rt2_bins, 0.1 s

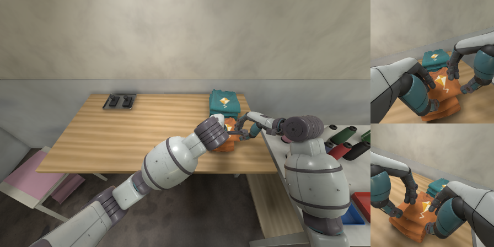R 615 -263 134, 8 34 -94, 98 15 14, 30, tips 21 33 153, 30 83 155, 5 84 154. L 605 -173 134, 12 -34 -93, -99 -3 -11, 30, tips 21 -32 153, 30 -83 154, 6 -83 154. Base. Head 0 48. Camera 190 0 672, 67 0 -74, 0 -100 0

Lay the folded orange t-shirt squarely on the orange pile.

0 127 128 128 128 125 127 188 128 127 128 128 128 128 128 129 128 128 128 128 128 125 127 187 128 130 128 128 126 128 128 126 128 128 128 128 128 128
